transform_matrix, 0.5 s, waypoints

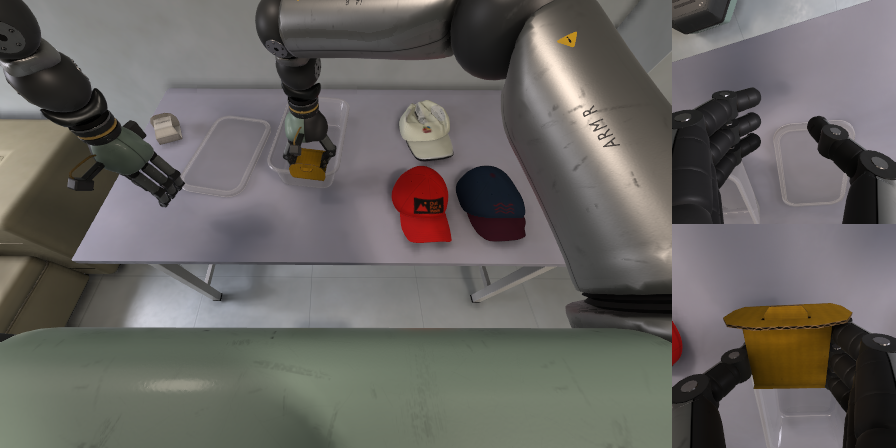R 577 66 938, 0 -1 -100, 11 99 -1, 35, tips 0 -28 144, 23 25 146, 0 25 146, -23 25 146. L 454 383 983, 0 1 -100, 34 94 1, 41, tips 0 30 145, 23 -28 147, 0 -28 147, -23 -28 147. Base. Head 0 60. Camera 122 4 1413, 50 0 -87, 0 -100 0
right matrix: -0.993 0.114 -0.003 0.577 0.114 0.993 -0.012 0.066 0.001 -0.012 -1.000 0.938; gripper: 0.035; thumb: 0.000 -0.028 0.144; index: 0.023 0.025 0.146; middle: 0.000 0.025 0.146; ring: -0.023 0.025 0.146
left matrix: -0.940 0.341 0.002 0.454 0.341 0.940 0.007 0.383 0.000 0.007 -1.000 0.983; gripper: 0.041; thumb: 0.000 0.030 0.145; index: 0.023 -0.028 0.147; middle: 0.000 -0.028 0.147; ring: -0.023 -0.028 0.147
base: 0.000 0.000 0.000
head: 0.002 1.047

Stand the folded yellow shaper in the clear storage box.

right matrix: -0.992 0.123 0.005 0.586 0.123 0.992 -0.004 0.073 -0.005 -0.003 -1.000 0.939; gripper: 0.020; thumb: 0.000 -0.024 0.144; index: 0.023 0.022 0.146; middle: 0.000 0.023 0.146; ring: -0.023 0.023 0.146
left matrix: -0.940 0.341 0.002 0.453 0.341 0.940 0.007 0.382 0.000 0.007 -1.000 0.984; gripper: 0.040; thumb: 0.000 0.030 0.146; index: 0.023 -0.027 0.147; middle: 0.000 -0.027 0.147; ring: -0.023 -0.027 0.147
